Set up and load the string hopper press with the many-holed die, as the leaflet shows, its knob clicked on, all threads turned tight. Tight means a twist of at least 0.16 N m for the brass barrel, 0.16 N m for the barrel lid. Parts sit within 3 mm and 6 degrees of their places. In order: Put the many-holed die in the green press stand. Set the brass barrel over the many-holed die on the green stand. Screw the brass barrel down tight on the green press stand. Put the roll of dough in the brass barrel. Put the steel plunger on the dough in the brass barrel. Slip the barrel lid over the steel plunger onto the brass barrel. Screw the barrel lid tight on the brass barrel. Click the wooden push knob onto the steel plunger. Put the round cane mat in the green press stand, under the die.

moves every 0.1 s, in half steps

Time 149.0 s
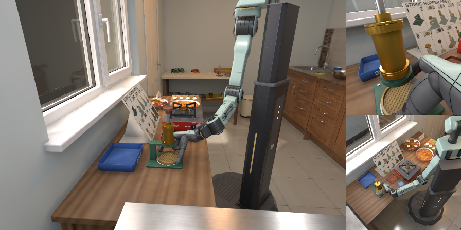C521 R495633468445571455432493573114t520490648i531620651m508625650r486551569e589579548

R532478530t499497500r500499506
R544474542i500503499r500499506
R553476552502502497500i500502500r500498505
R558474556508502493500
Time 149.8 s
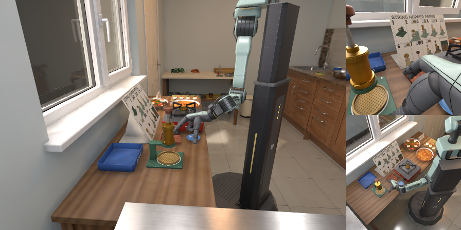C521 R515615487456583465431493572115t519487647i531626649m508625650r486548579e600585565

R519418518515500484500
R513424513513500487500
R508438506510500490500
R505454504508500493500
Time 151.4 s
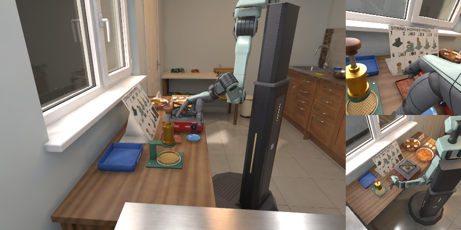C521 R519596491465590475430493571115t519487647i531626649m508625650r486548579e597584558

done
